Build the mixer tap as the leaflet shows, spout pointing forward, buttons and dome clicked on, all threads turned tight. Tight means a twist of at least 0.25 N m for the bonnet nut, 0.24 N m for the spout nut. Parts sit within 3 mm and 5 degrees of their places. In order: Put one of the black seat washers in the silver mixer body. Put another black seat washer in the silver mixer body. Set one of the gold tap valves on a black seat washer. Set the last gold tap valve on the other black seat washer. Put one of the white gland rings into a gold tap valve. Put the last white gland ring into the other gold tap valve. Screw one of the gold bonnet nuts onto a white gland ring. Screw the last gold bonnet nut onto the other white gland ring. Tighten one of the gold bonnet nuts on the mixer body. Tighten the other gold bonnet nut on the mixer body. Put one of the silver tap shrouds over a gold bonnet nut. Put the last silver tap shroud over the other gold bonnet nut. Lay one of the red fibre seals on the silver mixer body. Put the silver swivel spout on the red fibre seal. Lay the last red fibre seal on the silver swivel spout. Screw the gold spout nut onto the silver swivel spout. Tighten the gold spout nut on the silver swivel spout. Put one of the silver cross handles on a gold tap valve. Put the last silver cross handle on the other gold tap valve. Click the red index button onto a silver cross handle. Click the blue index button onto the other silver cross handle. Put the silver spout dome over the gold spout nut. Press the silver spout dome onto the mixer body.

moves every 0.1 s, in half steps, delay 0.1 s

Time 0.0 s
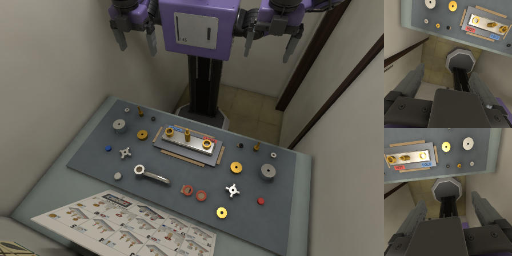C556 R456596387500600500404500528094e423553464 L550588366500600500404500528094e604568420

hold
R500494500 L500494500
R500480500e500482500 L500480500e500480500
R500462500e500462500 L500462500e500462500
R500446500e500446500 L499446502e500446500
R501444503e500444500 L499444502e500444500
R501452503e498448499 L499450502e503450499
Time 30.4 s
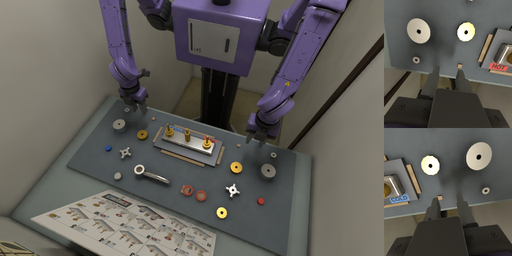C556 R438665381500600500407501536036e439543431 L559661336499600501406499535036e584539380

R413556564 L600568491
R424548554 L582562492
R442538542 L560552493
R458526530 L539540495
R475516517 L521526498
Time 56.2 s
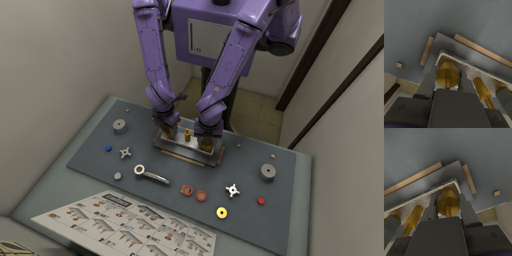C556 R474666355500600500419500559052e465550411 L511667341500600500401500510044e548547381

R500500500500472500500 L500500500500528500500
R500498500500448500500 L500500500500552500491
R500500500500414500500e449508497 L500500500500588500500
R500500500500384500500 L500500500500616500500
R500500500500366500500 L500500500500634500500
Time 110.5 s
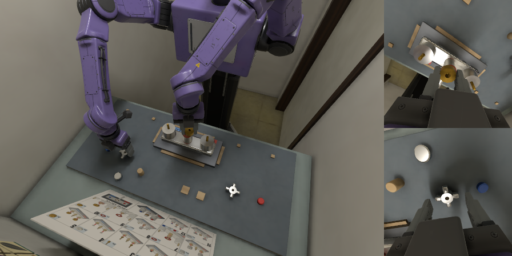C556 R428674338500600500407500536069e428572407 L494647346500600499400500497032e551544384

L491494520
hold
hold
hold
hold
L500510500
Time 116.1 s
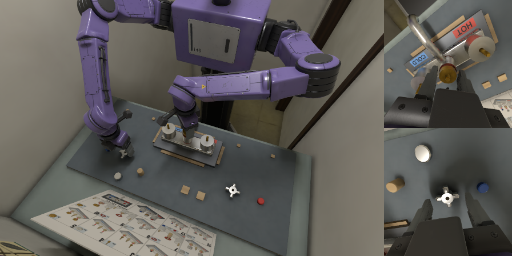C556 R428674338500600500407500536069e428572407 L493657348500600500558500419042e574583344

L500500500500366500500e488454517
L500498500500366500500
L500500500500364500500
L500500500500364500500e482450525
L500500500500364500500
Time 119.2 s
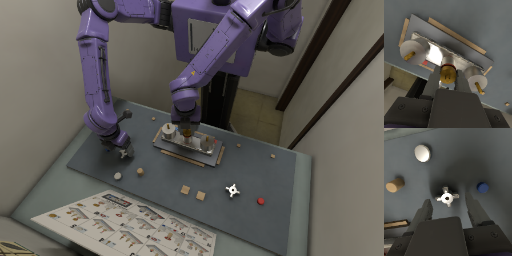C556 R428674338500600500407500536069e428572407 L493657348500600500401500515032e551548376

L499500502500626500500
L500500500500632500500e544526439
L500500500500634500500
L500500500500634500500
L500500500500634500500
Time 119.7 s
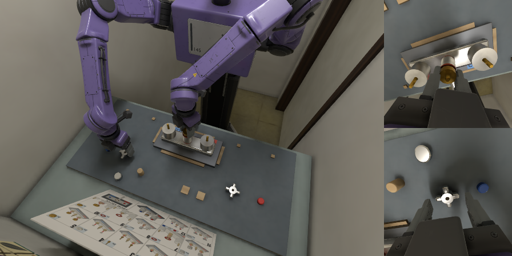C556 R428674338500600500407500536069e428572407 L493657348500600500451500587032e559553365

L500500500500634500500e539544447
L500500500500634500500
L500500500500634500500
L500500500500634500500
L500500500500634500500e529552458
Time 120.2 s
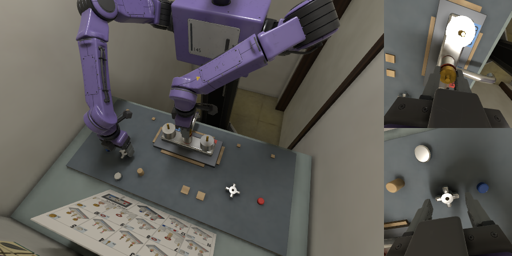C556 R428674338500600500407500536069e428572407 L493657348500600500544500590032e566562355

L500500500500636500500
L500500500500636500500
L500500500500636500500e523552468
L500500500500634500500
L500500500500634500500
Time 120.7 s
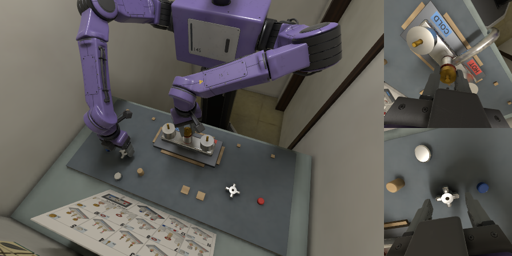C556 R428674338500600500407500536069e428572407 L493657348500600500599500513032e572573348

L500500500500634500500e514552478
L500500500500634500500
L500500500500634500500
L500500500500634500500e512550483
L500500500500632500500
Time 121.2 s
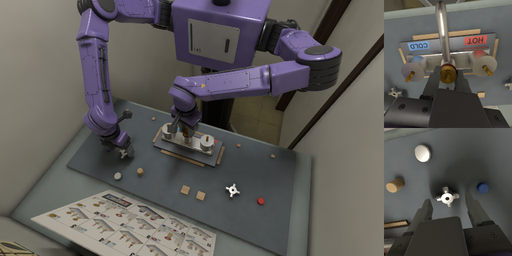C556 R428674338500600500407500536069e428572407 L493657348500600500567500425032e575583344

L500500500500614500500
L500500500500588500500e506534492
L500500500500554500500
L500500500500526500510
L500500500500506500500
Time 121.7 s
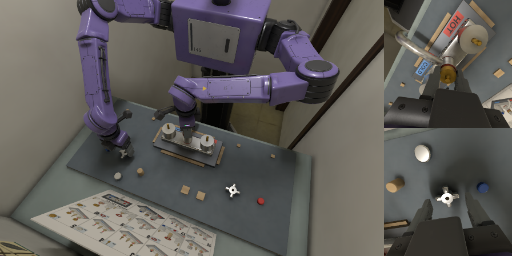C556 R428674338500600500407500536069e428572407 L493657348500600500505500400037e576590342

L500500500500494500500
L499500502500474500500
L499500502500452500500
L500500500500418500500
L500498500500392500500e493464510
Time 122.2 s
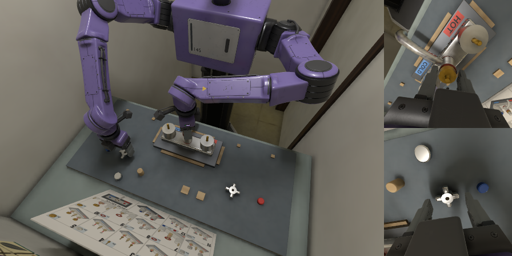C556 R428675338500600500407500536069e428572407 L493657348500600500520500402042e575587343

L500500500500374500500
L500500500500368500500
L502500501500366500500e488452517
L500498500500366500500
L501498503500366500500e485454520
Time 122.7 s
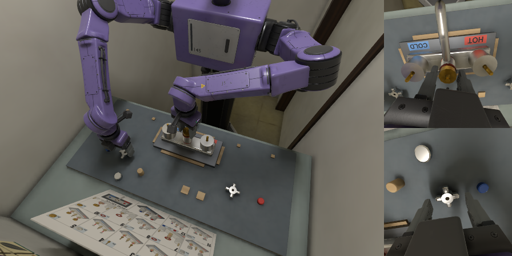C556 R428674338500600500407500536069e428572407 L493658348500600500590500456042e573577346

L500500500500364500500
L500500500500364500500
L500500500500366500500e478452530
L500498500500366500500
L500498500500366500500
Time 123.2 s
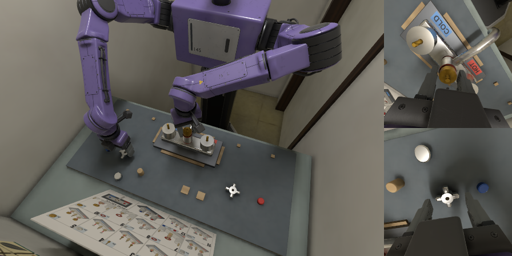C556 R428675338500600500407500536069e428572407 L493658348500600500587500550042e569567351

L500498500500366500500e473452536
L500500500500366500500
L500500500500366500500
L500500500500364500500
L500498500500364500500e466462548
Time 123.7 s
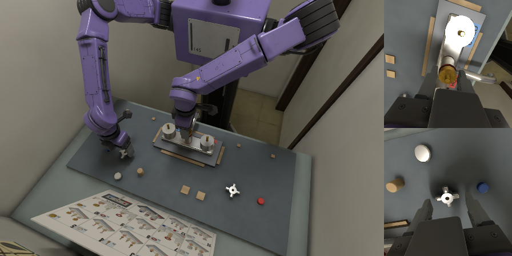C556 R428675338500600500407500536069e428572407 L493658348500600500508500600042e562557360

L500498500500366500500
L502500501500366500500
L500500500500366500500
L500500500500366500500
L500500500500370500500
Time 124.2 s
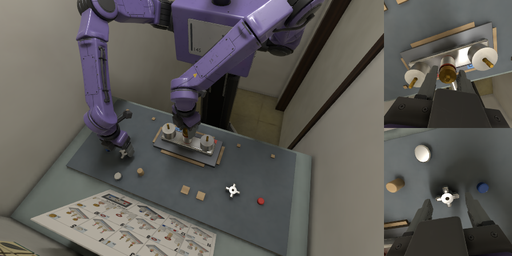C556 R428674338500600500407500536069e428572407 L493658348500600500421500562042e554550372

L500500500500388500500e470486544
L500500500500412500500
L500498500500446500500
hold
hold
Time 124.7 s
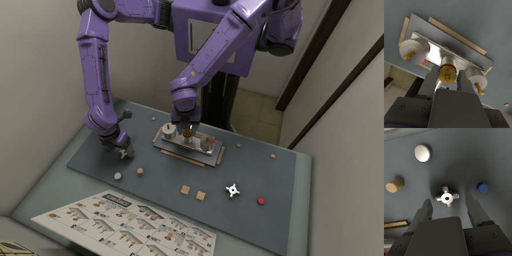C556 R428674338500600500407500536069e428572407 L493657348500600500400500499042e549548379

L500500500
hold
hold
L500500500500502500482
L502500501500508500500
L502500501500526500500
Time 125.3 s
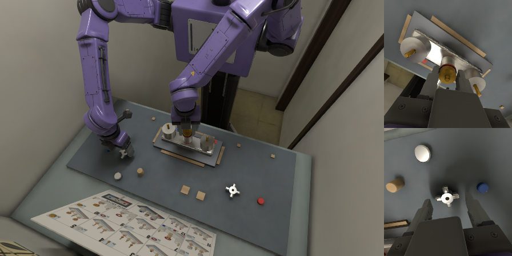C556 R428674338500600500407500536069e428572407 L493657348500600500400500498032e549548379

L499500502499548502500
L499500502500582500500
L499500502502608501500
L499500502502626501500
L500500500502632501500e545528437
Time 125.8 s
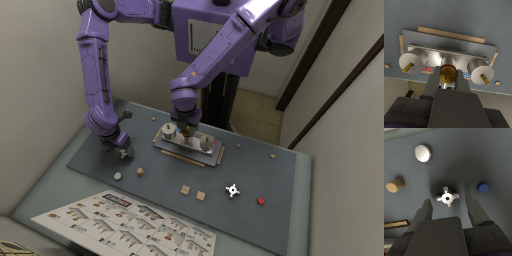C556 R428675338500600500407500536069e428572407 L493657348500600500415500553032e554550372

L500500500502634501500
L500500500502636501500
L500500500502636501500
L500500500502634501500e539544445
L500500500501634498500
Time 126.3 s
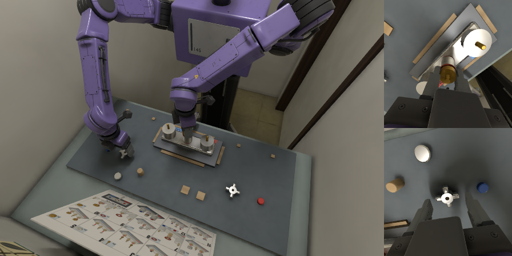C556 R428674338500600500407500536069e428572407 L493657348500600500497500600032e562557361

L500500500501634498500e535552450
L500500500501634498500
L500500500502634501500
L500500500502634501500
L500500500503634499500e524554465
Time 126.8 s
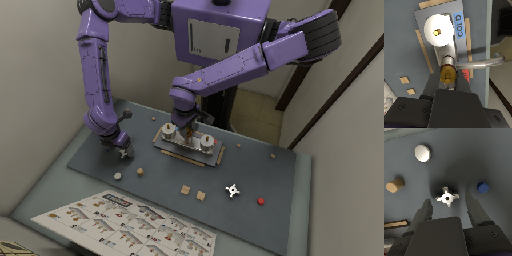C556 R428674338500600500407500536069e428572407 L493658348500600500581500558032e569567352

L500500500500634500500
L500500500500636500500
L500500500500636500500e518552475
L500500500500636500500
L500500500500634500500e511554479
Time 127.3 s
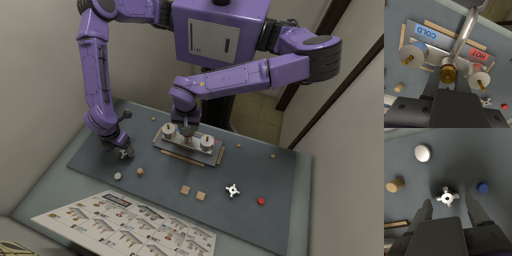C556 R428675338500600500407500536069e428572407 L493658348500600500594500465032e573578346

L500500500500634500500
L500500500500634500500
L500500500500632500500e508550486
L500500500500614500500
L500500500500588500500
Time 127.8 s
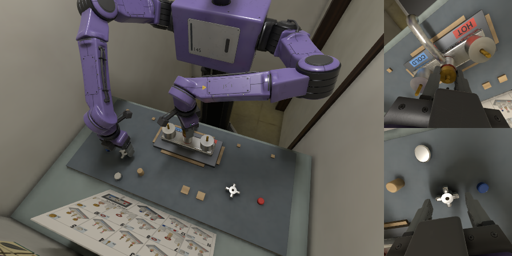C556 R428675338500600500407500536069e428572407 L493658348500600500526500404032e576588342

L500500500500554500500
L500500500500526500510
L500500500500506500500
L500500500500494500500
L500500500500474500500
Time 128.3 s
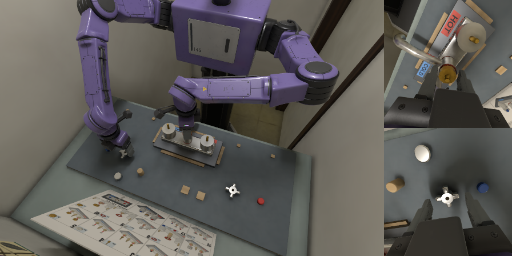C556 R428675338500600500407500536069e428572407 L493658348500600500504500400042e576590342

L499500502500452500500
L499500502500418500500e493476506
L499500502500392500500
L500500500500374500500
L500498500500368500500e489454515
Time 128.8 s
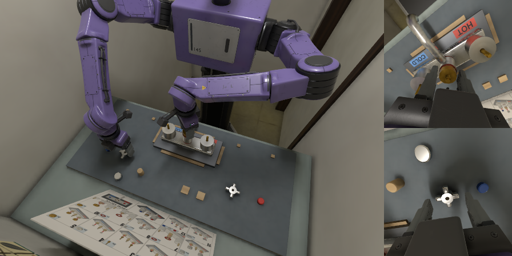C556 R428675338500600500407500536069e428572407 L493658348500600500558500419042e575584343

L500498500500366500500
L502500501500366500500
L500500500500366500500e484452521
L500500500500364500500
L500498500500364500500
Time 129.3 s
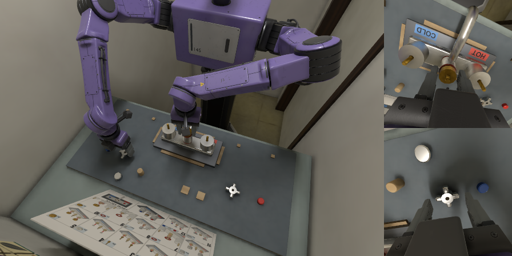C556 R428675338500600500407500536069e428572407 L493658348500600500600500503042e572574348

L500498500500364500500e479452528
L500498500500366500500
L502500501500366500500
L500500500500366500500e473454536
L500500500500366500500
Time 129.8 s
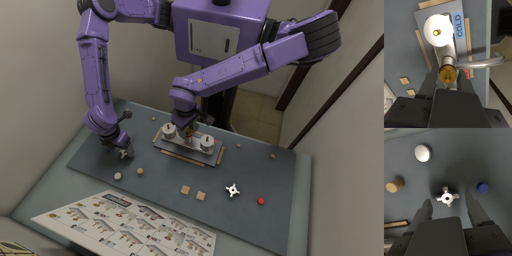C556 R428675338500600500407500536069e428572407 L493658348500600500553500585042e567563354

L500498500500366500500
L500498500500366500500
L500498500500366500500e466460546
L500500500500366500500
L500500500500366500500
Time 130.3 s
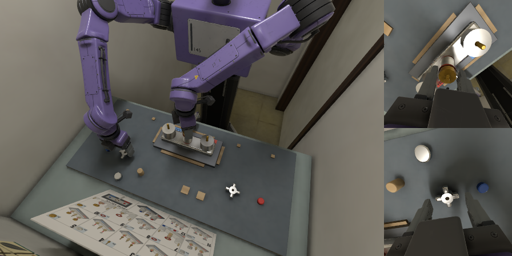C556 R428674338500600500407500536069e428572407 L493658348500600500460500592042e559554364

L500500500500366500500
L500498500500366500500
L500498500500368500500e464478552
L500498500500386500500
L500500500499412502500
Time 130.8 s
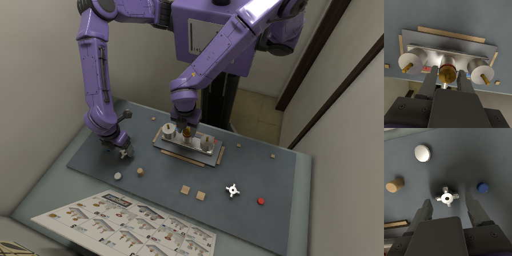C556 R428675338500600500407500536069e428572407 L493658348500600500402500521042e551549375

L500500500500446500500
hold
L500500500500492500500
hold
hold
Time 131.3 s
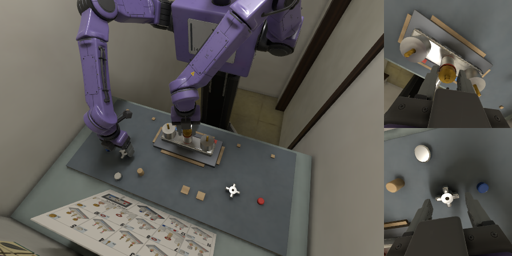C556 R428674338500600500407500536069e428572407 L493658348500600500400500497042e549548378

hold
L502500501500504500482
L502500501500508500500
L500500500500526500500
L500500500500548500500
L499500502500580500500
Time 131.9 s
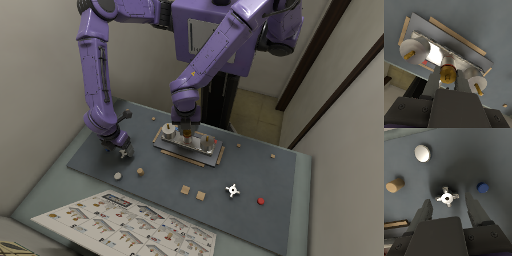C556 R428674338500600500407500536069e428572407 L493658348500600500400500509032e550548377

L499500502500606500500
L499500502500624500500e542522444
L500500500500630500500
L500500500500632500500
L500500500503632499500
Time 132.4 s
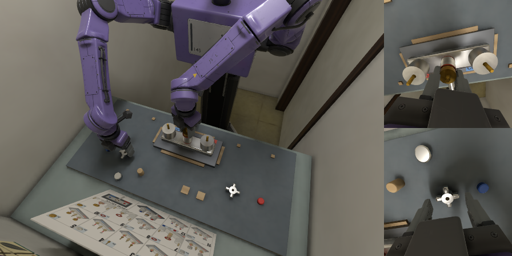C556 R428675338500600500407500536069e428572407 L493658348500600500441500581032e558553367

L500500500501632498500
L500500500500632500500e539544447
L500500500502632501500
L500500500502632501500
L500500500502632501500
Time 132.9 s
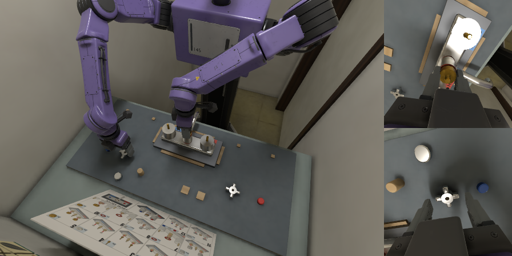C556 R428674338500600500407500536069e428572407 L493658348500600500532500595032e565561356

L500500500500632500500e529552458
L500500500501632498500
L500500500501632498500
L500500500501632498500e522552470
L500500500501632498500
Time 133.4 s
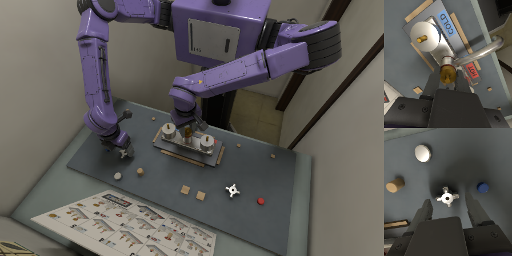C556 R428674338500600500407500536069e428572407 L493658348500600500596500528032e571571349

L500500500501632498500
L500500500500632500500e514550478
L500500500500632500500
L500500500500632500500
L500500500500632500500e509548484
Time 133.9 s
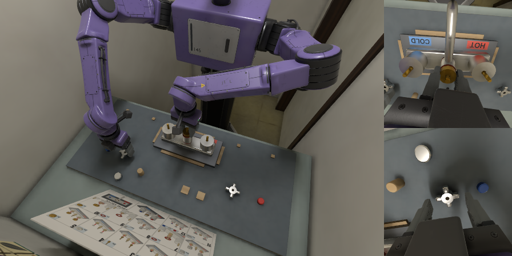C556 R428674338500600500407500536069e428572407 L493658348500600500578500438032e574581344

L500500500500628500500
L500500500500610500500
L500500500500588500500e506534492
L500500500500554500500
hold
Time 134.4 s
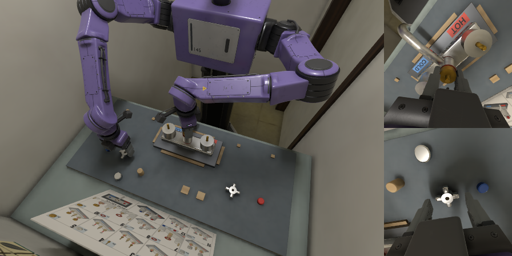C556 R428674338500600500407500536069e428572407 L493658348500600500516500401032e576589342

hold
hold
hold
L500500500500520500500
L500500500500534500500
L500500500500534500500
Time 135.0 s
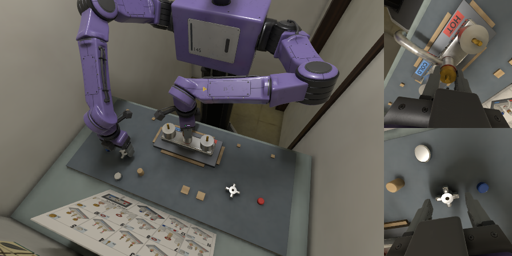C556 R428675338500600500407500536069e428572407 L493658348500600500505500400032e576590342

hold
hold
hold
hold
L500500500500504500510
hold
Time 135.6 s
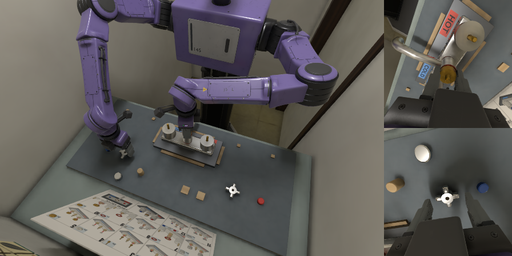C556 R428674338500600500407500536069e428572407 L493658348500600500497500400033e576591342

hold
hold
L500500500500488500500
L500500500500468500500
L500500500500438500500e498482504
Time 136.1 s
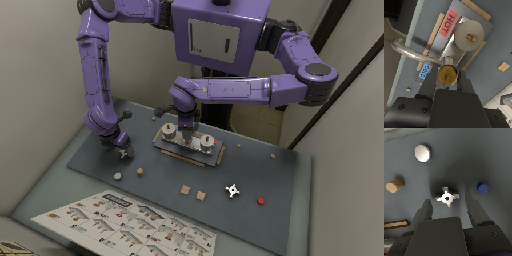C556 R428674338500600500407500536069e428572407 L493658348500600500499500400042e576590342

L500500500500406500500
L499500502500384500500e492464509
L499498502500374500500
L499498502500370500500
L500498500500368500500e486454516
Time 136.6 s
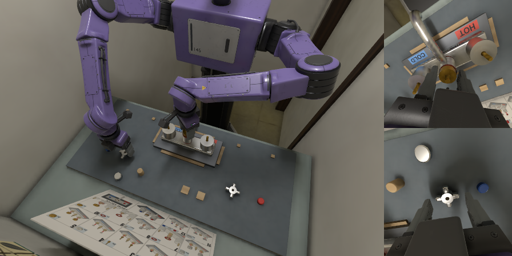C556 R428675338500600500407500536069e428572407 L493658348500600500565500424042e574582344

L500500500500368500500
L500500500500368500500
L501500498500368500500e484454521
L500498500500368500500
L502498501500368500500
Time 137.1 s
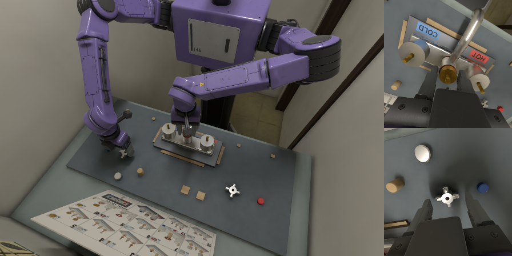C556 R428675338500600500407500536069e428572407 L493658348500600500600500509042e571573348

L502498501500368500500e481452529
L500500500500368500500
L500500500500368500500
L500500500500368500500e473456536
L500500500500368500500
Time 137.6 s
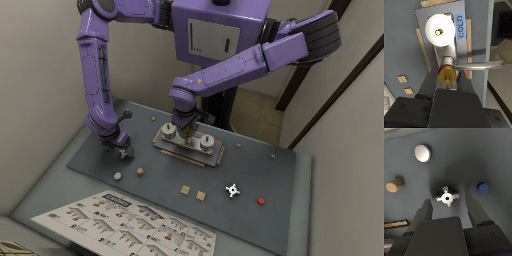C556 R428674338500600500407500536069e428572407 L493658348500600500549500587042e566562355

L500500500500370500500
L500498500500370500500
L500498500500380500500
L500498500500400500500e476474535
L501494498500430500500
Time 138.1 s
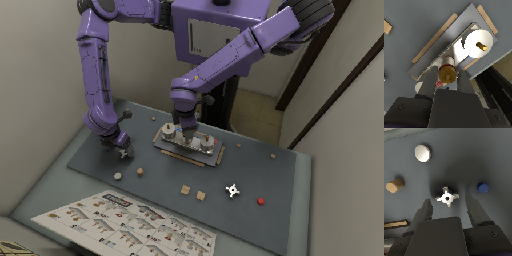C556 R428674338500600500407500536069e428572407 L493658348500600500460500592042e559554365

L503482497500462500500
L508468491500482500527
L520454478500490500500
L536454457500486500500
L558466432500478500500
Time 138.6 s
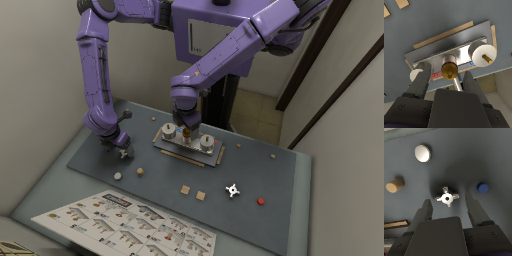C556 R428675338500600500407500536069e428572407 L495652346500600500438500579069e562551367

L574488412500472500500
L582512403500468500500
L585530400500466500500e545520467
L585542402500466500500
L584550404500468500500
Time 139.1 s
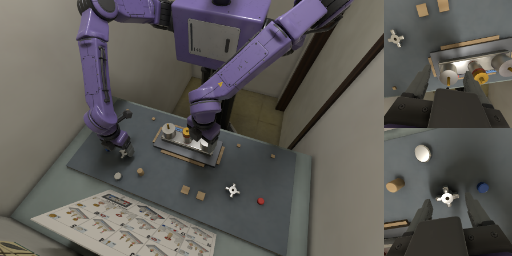C556 R428674338500600500407500536069e428572407 L510652328500600500423500564069e572553362

L581558405500468500500
L579562406498470499500
L576566411498470499500
L568566421498474499500
L557562435500478500500
